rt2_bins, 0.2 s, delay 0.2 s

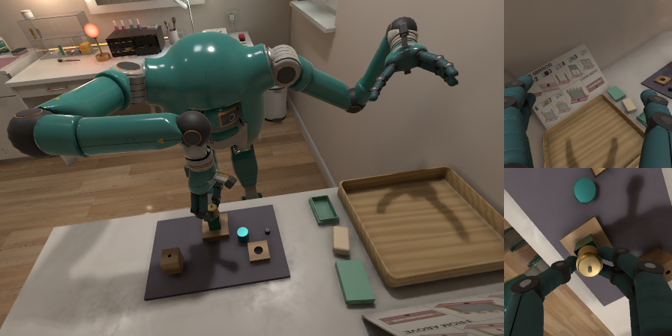R 448 -51 93, 6 -1 -100, 84 -54 6, 20, tips 0 -19 145, 12 19 147, -12 16 146. L 407 437 335, 88 -41 -22, -47 -79 -40, 126, tips 0 75 145, 12 -74 147, -12 -74 147. Base. Camera 880 5 604, -74 10 -67, 18 98 -6

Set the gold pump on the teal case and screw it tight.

0 128 128 128 130 128 95 241 128 114 134 128 141 132 128 138 132 128 128 128 128 128 128 0 128 128 128 128 128 128 128 128 128 128 128 128
